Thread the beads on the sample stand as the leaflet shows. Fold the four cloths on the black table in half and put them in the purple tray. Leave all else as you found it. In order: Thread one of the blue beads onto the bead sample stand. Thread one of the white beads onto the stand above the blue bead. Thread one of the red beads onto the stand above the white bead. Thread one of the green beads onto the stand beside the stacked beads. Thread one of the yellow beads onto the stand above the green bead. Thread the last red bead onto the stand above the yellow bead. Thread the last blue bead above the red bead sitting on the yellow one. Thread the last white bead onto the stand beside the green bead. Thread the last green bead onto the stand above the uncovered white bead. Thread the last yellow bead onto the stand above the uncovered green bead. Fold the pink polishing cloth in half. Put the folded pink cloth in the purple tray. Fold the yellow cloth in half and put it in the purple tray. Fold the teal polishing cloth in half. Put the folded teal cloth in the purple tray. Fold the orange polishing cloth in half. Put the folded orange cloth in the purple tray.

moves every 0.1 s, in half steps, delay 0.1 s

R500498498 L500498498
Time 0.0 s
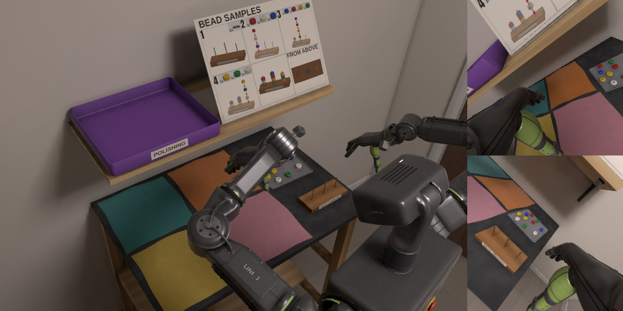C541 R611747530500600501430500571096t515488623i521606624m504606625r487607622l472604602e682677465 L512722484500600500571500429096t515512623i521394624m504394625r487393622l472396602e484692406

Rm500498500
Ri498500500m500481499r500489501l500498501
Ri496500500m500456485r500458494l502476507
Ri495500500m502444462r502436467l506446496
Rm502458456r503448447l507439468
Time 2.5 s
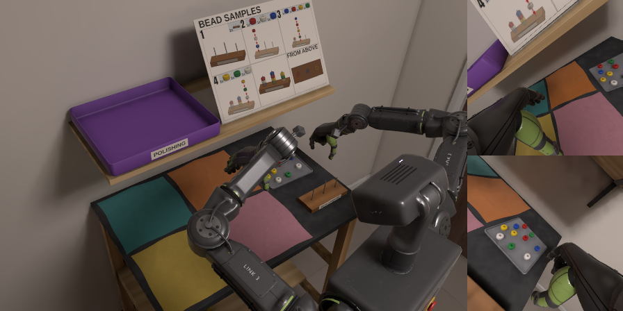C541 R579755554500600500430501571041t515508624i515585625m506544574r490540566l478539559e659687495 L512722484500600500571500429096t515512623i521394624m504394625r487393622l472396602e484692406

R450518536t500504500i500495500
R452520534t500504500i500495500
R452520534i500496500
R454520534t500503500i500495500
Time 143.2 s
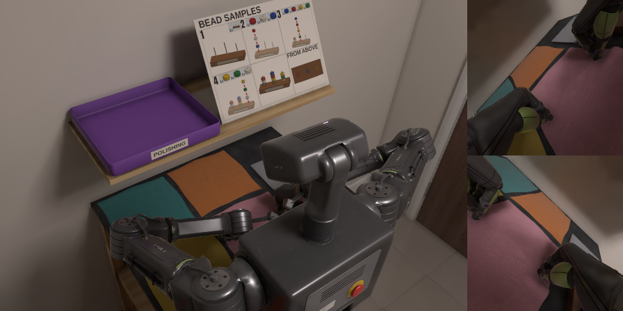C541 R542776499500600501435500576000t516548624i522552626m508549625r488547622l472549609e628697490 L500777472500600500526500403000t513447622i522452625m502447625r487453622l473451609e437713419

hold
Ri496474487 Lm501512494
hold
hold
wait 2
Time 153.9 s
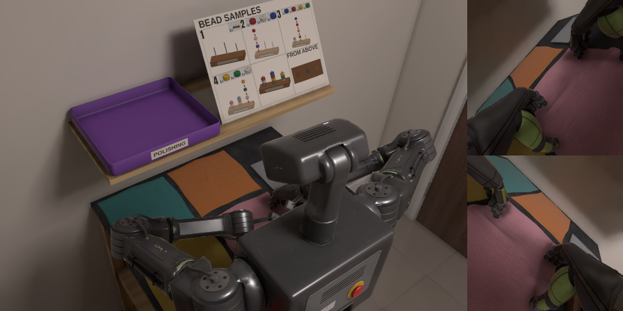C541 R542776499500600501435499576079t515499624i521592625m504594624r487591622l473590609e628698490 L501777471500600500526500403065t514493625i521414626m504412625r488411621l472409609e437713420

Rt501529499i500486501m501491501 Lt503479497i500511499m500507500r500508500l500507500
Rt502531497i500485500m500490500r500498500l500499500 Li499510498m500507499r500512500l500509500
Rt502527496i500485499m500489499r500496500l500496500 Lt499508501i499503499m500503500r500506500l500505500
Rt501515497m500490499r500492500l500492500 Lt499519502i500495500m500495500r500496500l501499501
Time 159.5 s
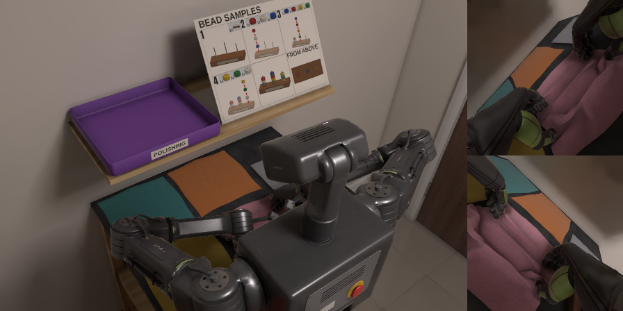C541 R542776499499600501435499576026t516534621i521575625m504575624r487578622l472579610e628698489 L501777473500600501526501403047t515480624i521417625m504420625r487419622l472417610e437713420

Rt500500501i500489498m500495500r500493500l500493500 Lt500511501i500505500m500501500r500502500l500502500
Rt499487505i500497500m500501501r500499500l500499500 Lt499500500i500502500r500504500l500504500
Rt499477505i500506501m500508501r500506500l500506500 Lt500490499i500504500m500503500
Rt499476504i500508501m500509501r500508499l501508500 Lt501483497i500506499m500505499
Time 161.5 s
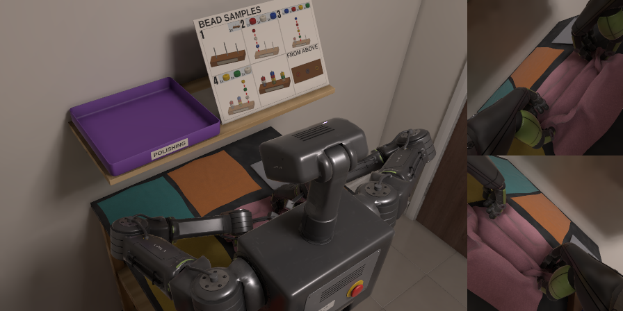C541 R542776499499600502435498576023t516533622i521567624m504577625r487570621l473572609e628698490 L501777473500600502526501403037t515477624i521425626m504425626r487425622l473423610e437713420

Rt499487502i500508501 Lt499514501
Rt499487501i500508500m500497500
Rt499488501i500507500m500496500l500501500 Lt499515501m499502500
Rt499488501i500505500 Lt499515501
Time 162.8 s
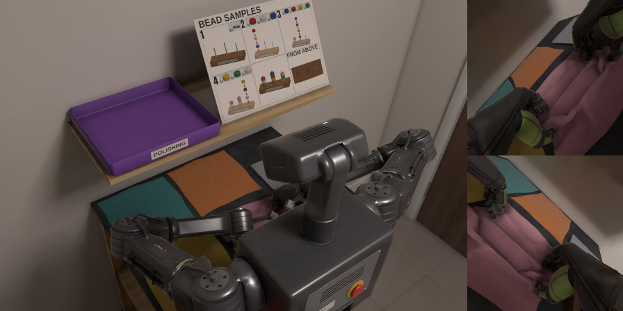C541 R542776499500600501435499576034t515524624i521571624m504576625r487571621l472573609e628698489 L501777473500600501526501403038t515479624i521426626m503426626r487425622l473423610e437713420

R502480498t500499500r500498500 L500484492t500514500
R500466498m500497500r500497500l500497500 L499470496t501509498i500499499m500497500r500502500l500501500
R501470496t499490501i500503500m500502500r500505500l500505500 L499470496t502482498i500507499m500501500r500504500l500504500
R501482494 L503480493t500501500i500499500m500500501r500499500l500500499
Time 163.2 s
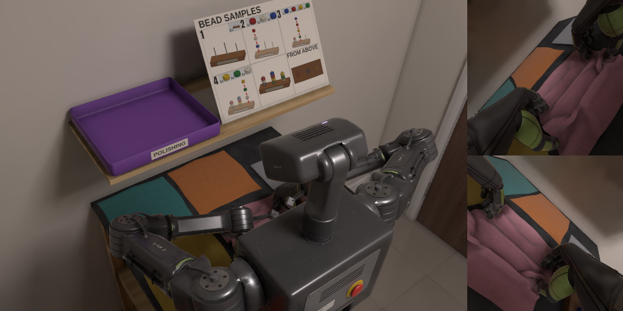C541 R542773499500600500435500576028t515529623i521571625m504572625r487569621l472571609e630697489 L501774472500600500526500403054t515496625i521426625m504426625r487425622l473423610e436711420

R506492489498500498500t500492501m500503501 L507490486498500500500t500491500r500498500l500499500
R514496479497500496500 L514496477498500498500t500495500
R520496467497500496500 L520498467496500499500t500495499i500499500l500499500
R524498458495500495500 L525500460494500499500t500497500i500501500
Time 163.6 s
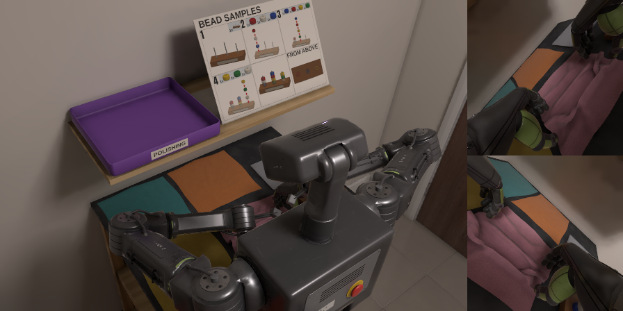C541 R544770496501600499435501576040t515520624i521574625m504575625r487574621l472576609e632696487 L502771469500600499526499403045t515486625i521426625m504426626r487425622l473423609e437710420

R526498456493500495500 L528500456493500497500t500497500i500501500
R522500465495500497500 L528498458493500497500
R511500482 L517498472494500499500
R503498495500500498500 L506498489i500499500
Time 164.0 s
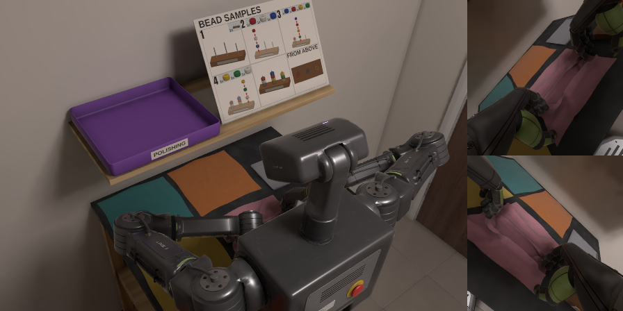C541 R549770488504600495435506576040t515519624i521574625m504575626r487575621l472576609e635696484 L508771460502600494526494404040t515482625i521426625m504426626r487425622l473423609e439711422

R500498498
hold
hold
hold
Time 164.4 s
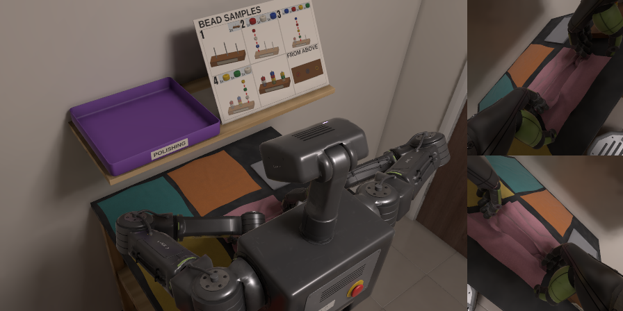C541 R550771488505600495435507576040t515519624i521574625m504575626r487575621l472576609e635696484 L509771459502600493526492404040t516481625i521425625m504426626r487425622l473423609e440712423

L500500498
L502500498
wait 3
L499498496
R501500496 L501498494
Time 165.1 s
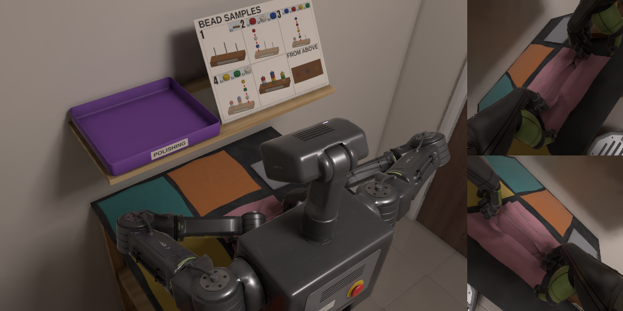C541 R550771488505600495435507576040t515519624i521574625m504575626r487575621l472576609e635696484 L510772459502600493526492404040t516481625i521425625m504426626r487425622l473423609e440712423

L504498491
L506498489
R500498498
L501500496
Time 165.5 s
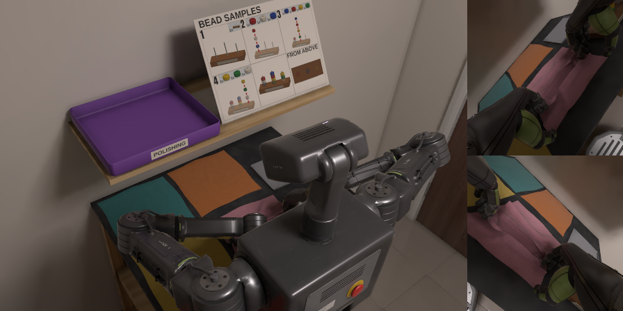C541 R550771487505600495435507576040t515519624i521574625m504575626r487575621l472576609e636696484 L510771457502600493526492404040t516481625i521425625m504426626r487425622l473423609e441712423

hold
hold
R501496496493500497500 L499496496497500496500
R505494493489500496500 L497494495491500494500
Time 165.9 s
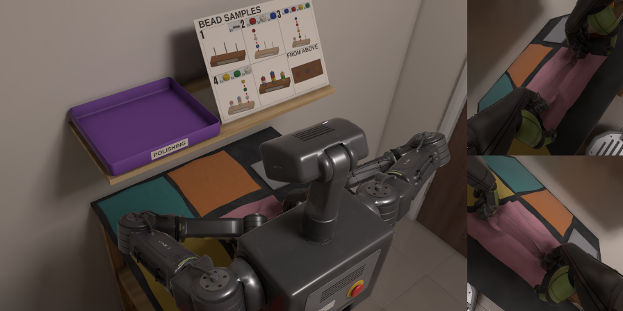C541 R550771487505600494435508576040t515519624i521574625m504575626r487575621l472576609e636696484 L511772457502600492526492404040t516481625i521425625m504426626r487425622l473423609e441712423

R508492488482500493500 L496492491484498489500
R511492485478502490500 L496492489479498486500
R511492485475502489500 L495494487479498486500
R511494485478502490500e497488505 L497494486481500487500
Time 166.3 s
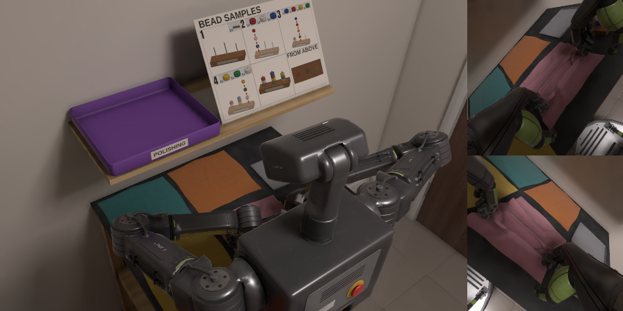C541 R553770485511597480437522574040t515519624i521574625m504575626r487575621l472576609e636695483 L510770455511597479526477406040t516481625i521425625m504426626r487425622l473423609e438711421

R508496488484500493500 L498496488486500491500
R504496491489500494500 L500500492491498494500
R505502493 L500504492495500497500
R503510495 L503510493
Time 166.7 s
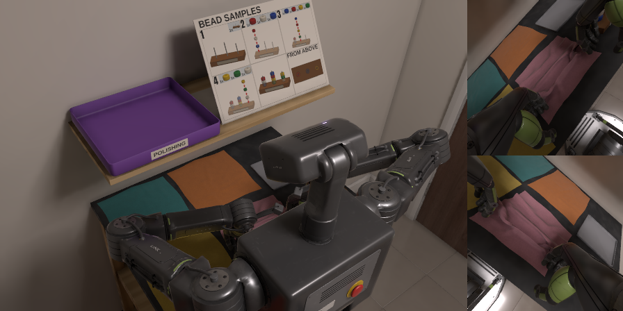C541 R554769482515594468439534571040t515519624i521574625m504575626r487575621l472576609e635693484 L510770453517594470525467409040t516481625i521425625m504426626r487425622l473423609e436712419

R501518494 L503516493500500500500
R499520496 L501520496
R499516496 L499518496
R500510498 L499512496
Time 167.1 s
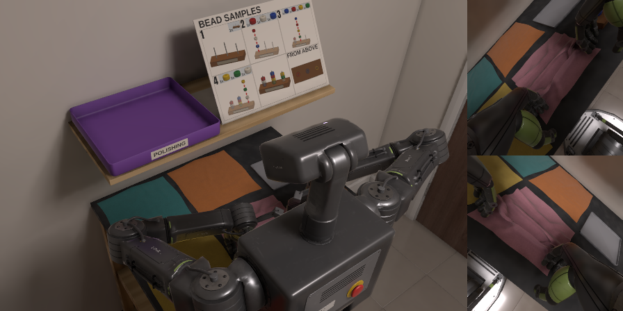C541 R555773482516594468439534571040t515519624i521574625m504575626r487575621l472576609e635694485 L511774452517594470524466409040t516481625i521425625m504426626r487425622l473423609e436714418

R500504498 L500504498
R501502496
hold
Lm499498500
hold
Rm500502500
Lm500498501
R503502495m500502501 L501502494
R505500493498500498500 L502502491498500498500m500497501
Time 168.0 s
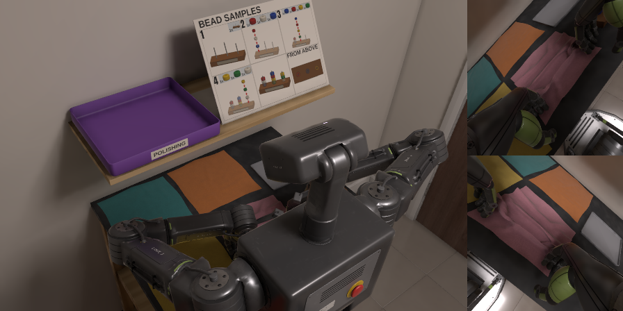C541 R555774482515594469438534571040t515519624i521574625m504574625r487575621l472576609e634694485 L511775452517594470524467409039t516481625i521426625m504427625r487425622l473423609e436714418

R506500489495500497500 L506502489496500499500
R507502486m500502501 L507502484494500499500m500498501
R511502482495500495500m500501501 L511502482493500497500
R512502479 L512502479493500497500m500500502
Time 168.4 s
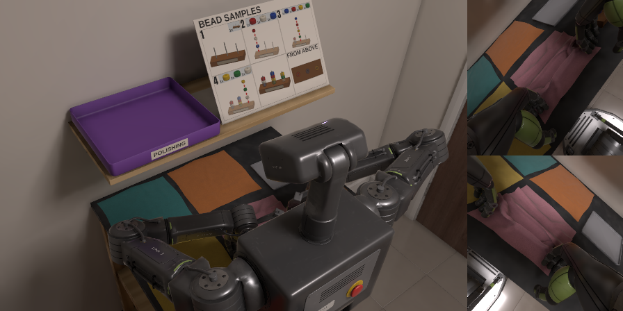C541 R555774481516593468438535571041t515519624i521574625m504575625r487575621l472576609e635694484 L511775451517593469525465410041t516481625i521425625m504424625r487425622l473423609e436714418

R512502479493500495500 L512502479491500498500
R512502479493500493500m500499501 L512504479491502498500m500501502
R513502481493500493500 L511504482491502498500e506514499
R513502481m500499501 L510504480491500498500m501501501
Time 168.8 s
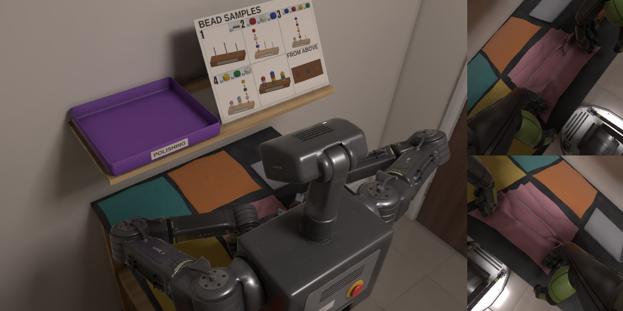C541 R557774478519592465440539569041t515519624i521574625m504576625r487575621l472576609e635694484 L513774449518592465524462411041t516481625i521425625m503424625r487425622l473423609e437715419

R510502480495500495500 L510504480493500497500
R510502480493500495500m500499501 L512504477493500497500
R512502479493500495500 L512504479491500496500m500500501
R512502479493500495500 L512502479
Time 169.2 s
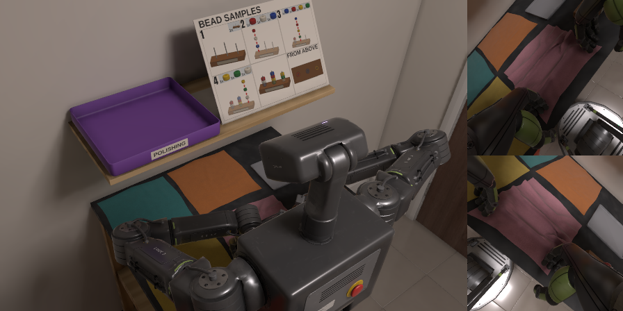C541 R559773475521590462440543568040t515519624i521574625m504575625r487575621l472576609e636694484 L515774446519590462524458412040t516481625i521425625m504426626r487425622l473423609e438716419

R513502481493500493500 L512502479493500497500
R513500481 L510502480491500498500
R511500482495502495500 L511502482491502498500
R509502484495502495500 L509504482493502497500m501500500
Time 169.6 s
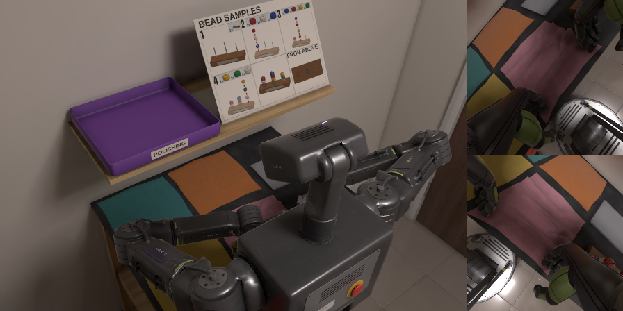C541 R561773472524588459442546567040t515519624i521574625m504574626r487575621l472576609e636694483 L517774443521588458524454414040t516481625i521425625m504426626r487425622l473423609e439717420

R507502486495500497500 L507504484495500497500
R507502486495500497500 L505502487m500499500
L504502489496500499500
Li500501500
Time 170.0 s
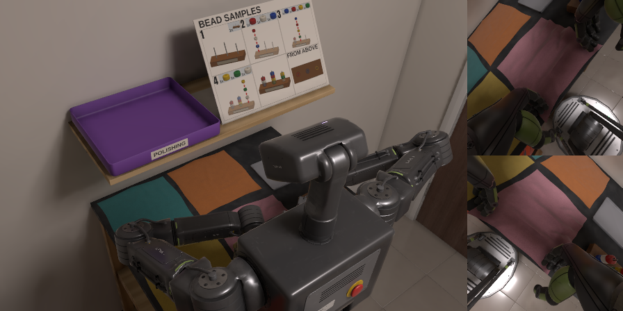C541 R562773471525587457443549566040t515519624i521574625m504574625r487575621l472576609e637694483 L518774441521587456523452415040t516481625i521425625m505426625r487425622l473423609e440718420

Rm500501501
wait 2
R501494494 L501496494
R501486496495500497500m500502500 L501488496496500499500
R498478500495500495500 L498478500493500497500
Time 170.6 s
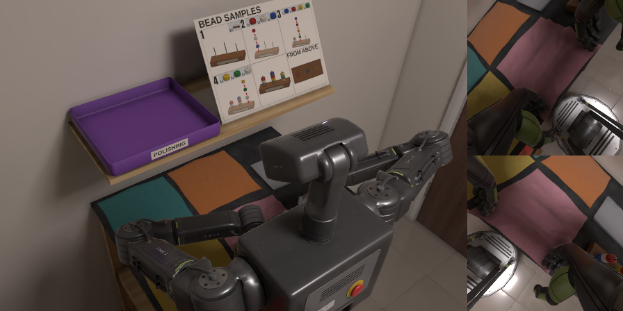C541 R563773470525586457443550566040t515519624i521574625m504574626r487575621l472576609e637694483 L519774441521587455523451416040t516481625i521426625m504425625r487425622l473423609e440718420

R493474505m500500499 L493474505
R488478513 L488478513
R485486517500500502500 L485486517502500502500
R482492524505500505500 L482492522506500501500
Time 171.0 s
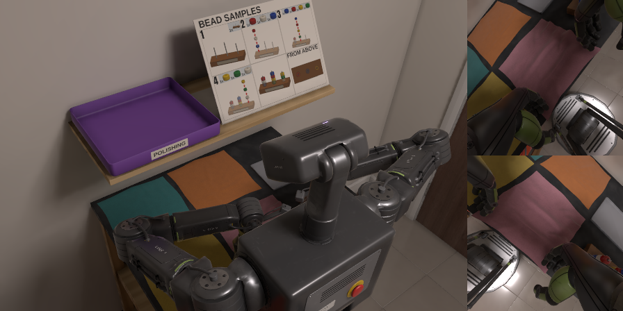C541 R562768472527585455444552565041t515519624i521574625m504575625r487575621l472576609e636693484 L518769442522585452522448418040t516481625i521426625m504425626r487425622l473423609e439715420

R479494529507500507500 L479494527511500502500
R478494531510500508500 L475494529513500504500
R478496531512500510500 L476496531515500505500
R477496529515500511500 L478498531517500505500
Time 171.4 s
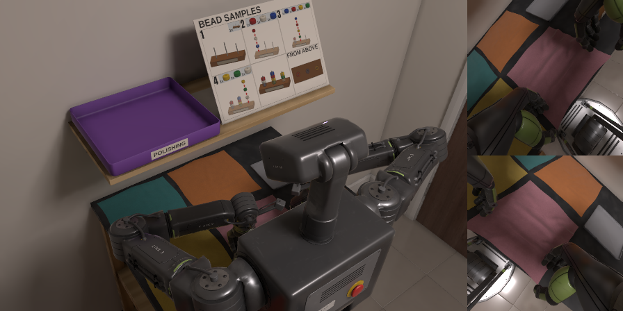C541 R557767478523588459442547567041t515519624i521574625m504575625r487575621l472576609e634693485 L513768449521588458523454414040t516481625i521426625m504425626r487425622l473423609e437712419

R479498529517500513500 L482498530520500506500
R479500529523500514500 L482498534525500511500
R480502531527500515500 L483500536527502515500
R480502531530498516500 L485504536529502515500
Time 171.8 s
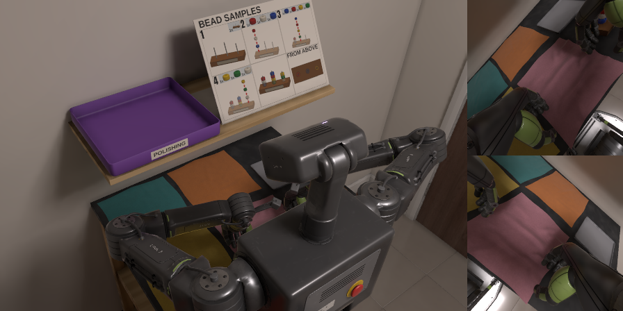C541 R552768486515595471438532572041t515519624i521574625m504575625r487575621l472576609e634693485 L508768457515595472525469408040t516481625i521426625m504425626r487425622l473423609e436711419

R481504526530498516500 L488504533531500514500
R484506522527498515500 L491506528529500515500
R487508517523500512500e498504502 L492508522523502512500
R492510510514500507500e495504503 L495512513514502507500
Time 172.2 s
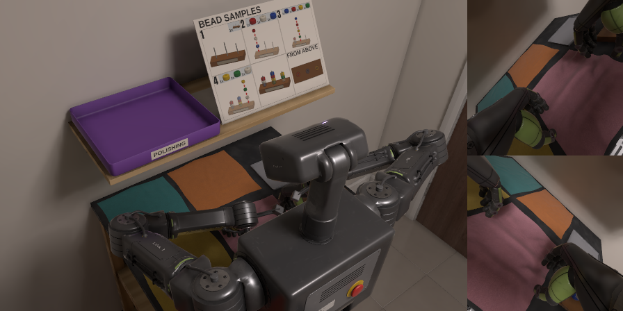C541 R548769493504600493435508575041t515519624i521574625m504575625r487575621l472576609e635695485 L505770466504600494526493404040t516481625i521426625m504425626r487425622l473423609e437710420

R495514503507500505500e495506503 L497516505507500503500
R498524498e491508506 L498524500
R500528498 L500528498
R500524498 L500524498
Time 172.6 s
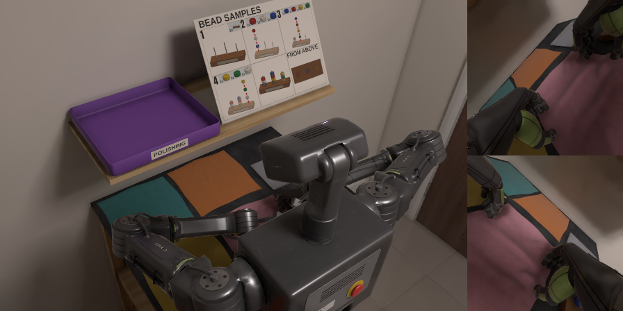C541 R546774495500600499435500576041t515519624i521574625m504575625r487575621l472576609e633697486 L504775468500600500526500403040t516481625i521426625m504425626r487425622l473423609e438714420

R500516498 L500516498
R499508496 L500508498
L499508496
Rt500504500i500496500m500496500r500496500l500495500 Lt500495500i500505500m500505500r500505500l500505500
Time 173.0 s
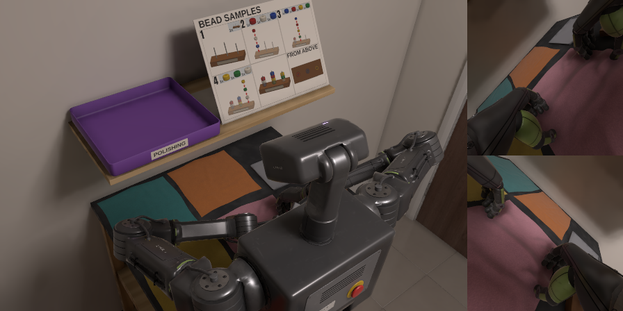C541 R546776495499600500435499576040t515519624i521574625m504574625r487575621l472576609e632697487 L504777468501600500526500403040t515481624i521426625m504425625r487425622l473423609e438715420

hold
Rr500496500l500495500 Li500505500r500505500l500505500
Rt500505500i500495500m500496500r500496500l500495500 Lt500494500i500505500m501500500r500505500l500505500
Rm500496500r500496500l500495500 Li500505500r500505500l500505500
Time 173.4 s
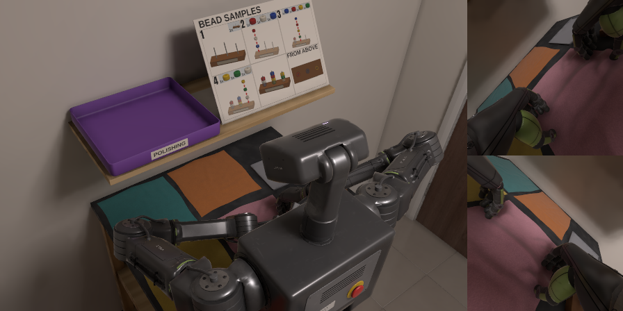C541 R546776495499600500435499576038t515519624i521573625m504572625r487571621l472572609e632697487 L504777469500600500526500403037t515481625i521431625m504427626r487430622l473428609e438715420

Rt500501500i500499500m500496500r500496500l500495500 Lt500498500i500505500r500505500l500505500
R502508498m500496501r500496500l500495500 Li500505500r500505500l500505500
Rm500496501r500496500l500495500 Li500505500r500505500l500505500
R502508498500500498500m500495500r500496500l500495500 Li500506500r500505500l500505500
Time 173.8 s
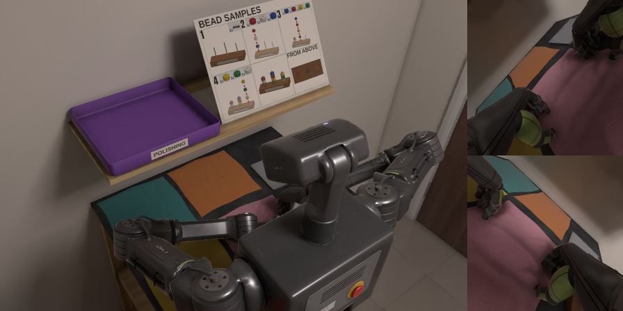C541 R546776495499600500435499576036t514519625i520573626m504567625r487566621l472566609e632697487 L504777468501600500526500403033t514480625i521436626m504426625r487436622l472434609e438715420

Rt501503500m500499500r500499500l500502500 Li500507500r500506500l500505500
Rt502519496i500491498m500496498 Lt501489498i500505498m500502499r501500500l500499500
Rt503535490i500483496m501492497 Lt502473493i499514495m500508498r500499500l500499500
Rt505544483i500478494m501489496 Lt504461485i499521491m500512497
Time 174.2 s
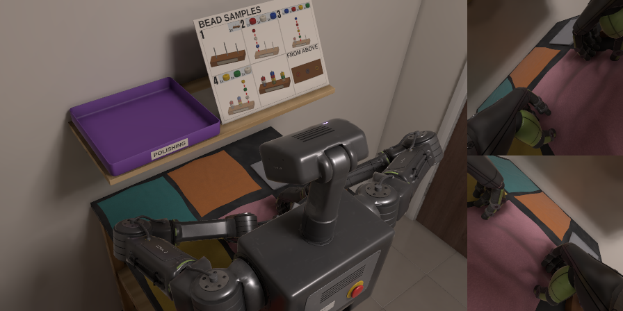C541 R546776495499600500435499576035t515519624i520572625m504566625r487563621l472565609e632697487 L504777469501600501526501403030t515478625i521439626m505427625r487442622l472439609e438715420

Rt504531486i500480494m501490497r500498500l501498500 L498508492498500500500t504464483i499523490m500511497
Rt502516493i499484495m500491498r500495500l501495500 Lt503478488i499517492m500509497r500503500l500503500
Rt502516493l500495500 Lt504482491i499518492m500506499r500504500l500504500
Rt502517491i499482494m500490497r500495500l500495500 Lt504482491i498520492m500505500r500505500l500505500
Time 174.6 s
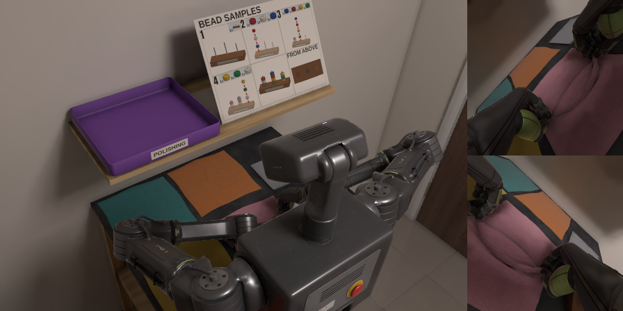C541 R546777496499600500435499576000t517549617i521562623m505558623r487562621l473564609e632697487 L504778469500600501526501403000t515451617i521447623m505439622r487440622l472438609e438715420

Rt503518490i500480493m500488496r500495500l500495500 Lt505482491m500504500r500504500l500504500
Rt503519490 Lt505481489i498522490m500505499r500504500l500504500
Rt503520489i500479492m501488495r500497500l500497500 Lt506479489i497523490m500505499r500504500l501504500
Rt502521488i499479492m501488495r500498500l500498500 Lt506479488
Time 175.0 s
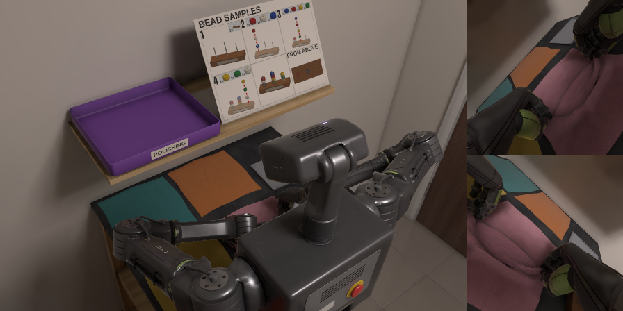C541 R546776496499600501435499576000t518548618i521561625m503556624r487555621l472557609e632697487 L504777469500600501526501403000t514450618i521449625m504443622r487446622l472444609e438715420

Rt502521488i498478492r500498500l500498500 L501506494t506478488i497523489m500505498r500503500l500503500
Rr500498500l500498500 Lt507478487i497524488m500507497r500503500l500503500
Rt502521488i499477491m501493497r500498500l500498500 Lt503509507i500497501m500501502r500504500l500504500
Rt503522487i500476490m501492497r500498500l500498500
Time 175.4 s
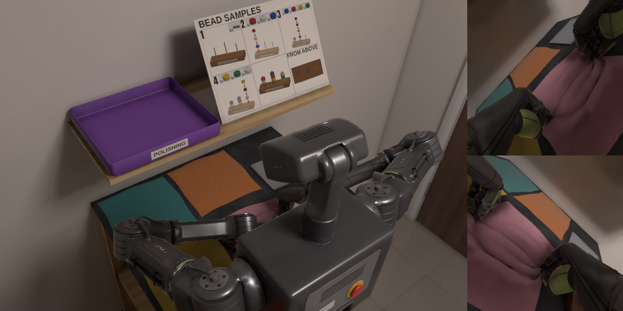C541 R546776496499600501435499576000t517549618i520561625m504550622r487553621l472555609e632697487 L504777469500600501526501403000t512448618i521453624m504443623r487450622l472448609e438715420

Rr500498500l500498500 Lt503507506i500497501m500502502
Rt502522487i494477491m501493497r500498500l500498500 Lt504502502m500499500
Ri500475490 Lt504499501i499502499m500501500r500499500l500499500
Rr500499500 Lt505486493i498512495m501506497r500500499
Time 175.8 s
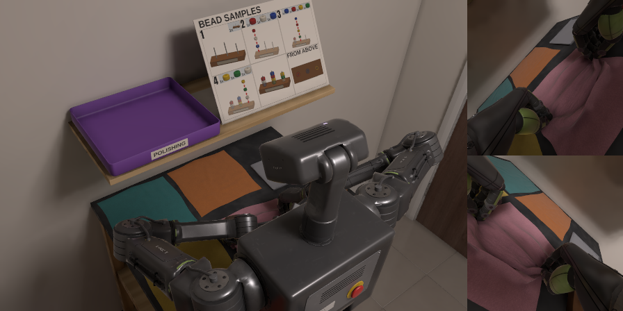C541 R546776495499600500435499576000t517551618i520561625m503548623r487550621l472552609e632697487 L504777469500600501526501403000t512452623i522449626m504443625r487453622l472451609e439715420

Rt502522487m500493497r500498500l501498500 Lt507473484i498519491m501510496
Lt509467478i498523488m501512495l500501500
Rt502523486m501494497 Ll500501500
Rt502523486i495475489r500499500l500499500 Lt509471481i498521489m501512495
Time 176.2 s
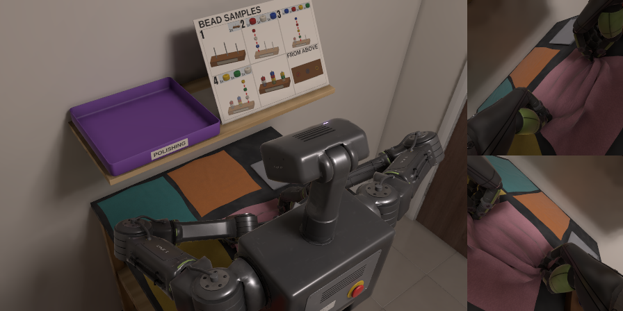C541 R546776496499600501435499576000t518552618i525559626m504543621r487549621l473551609e632697486 L504777469500600501526501403000t511448621i520452625m504443625r487453621l472450609e438715420

hold
Rm500495498 Li498519490
hold
hold
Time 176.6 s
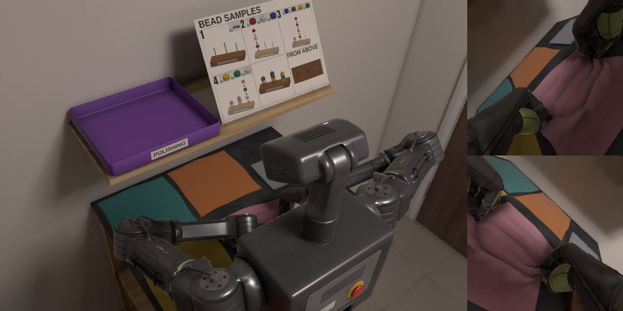C541 R546776495499600500435499576000t517552619i522560626m504543621r487548621l472550609e632697487 L504777469500600501526501403000t512447620i521454624m504442625r487453621l472451609e439715420

R502506500t504523485i498473488r500499500l500499500 L499504496
R502504502 L499502496
Ri498472488
Rt503524485
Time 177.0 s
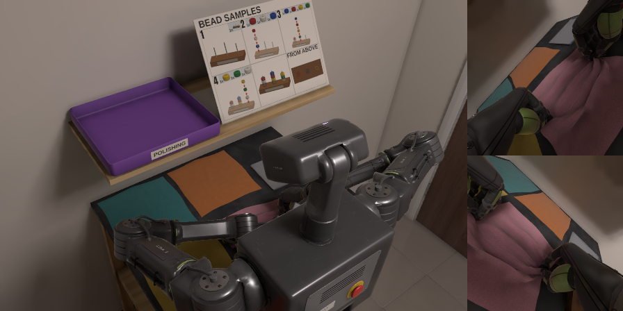C541 R546776495499600500435499576000t517552619i523560626m504542622r487547621l472549609e632697486 L504777469500600501526501403000t512447620i521454624m504442625r487453621l472451609e439715420

R500498498500500500500 L500498498500500500500
Rm501496498
hold
Rm501495497
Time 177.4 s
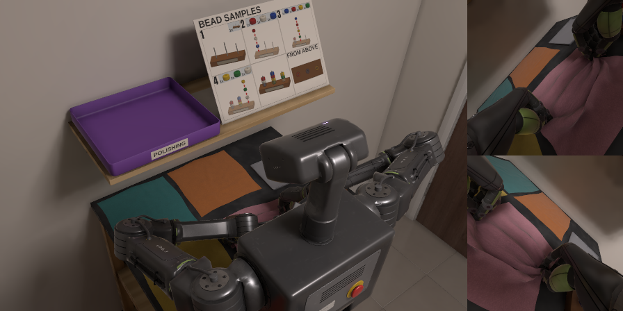C541 R546776495499600500434499576000t517552619i523560627m504542622r487547621l472549609e633697486 L504777469500600501526501403000t512447620i521454624m504442625r487453621l472451609e439715420

Rt503525484
hold
hold
R498496498 L498496498
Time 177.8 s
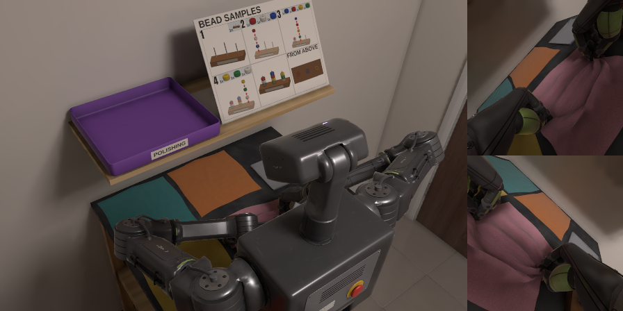C541 R546776496499600500435499576000t519552619i524560627m506545624r487547621l472549609e633697486 L504777469500600501526501403000t512447620i521454624m504442625r487453621l472451609e439715420

R498492498 L498492498
R498488498 L498486498
R498484500 L500482498
R498480500 L500480498
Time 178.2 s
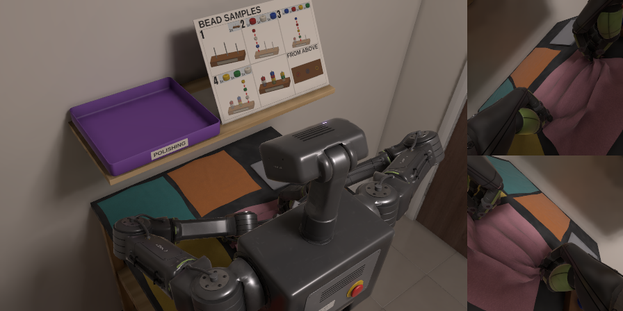C541 R546774496499600500435499576000t519552619i524560627m506545624r487547621l472549609e633697486 L504775469500600501526501403000t512447620i521454624m504442625r487453621l472451609e438714420

R498478500500500498500 L498478498
R498476500 L496478499i498518490r500498501l500499500
R498478500 L498478498t506478486i499514493m500510496r500497501l500496500
R498480500 L498480498t505485491i500510496m500507497
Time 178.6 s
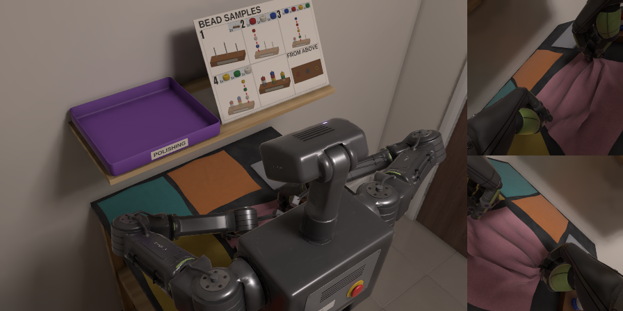C541 R545770496500600500435500576000t519552619i524560627m506545624r487547621l472549609e633696486 L504771469500600501526501403000t512447620i521454624m504442625r487452621l472450609e438711421

R498482500 L498482498t504493495i501505498m500505498r500498500
R498486498 L500486498498500500500t502501500i501500500m500502500
R500490498 L500490500t500507502i499495502m500501500
R500494498 Lt501505502
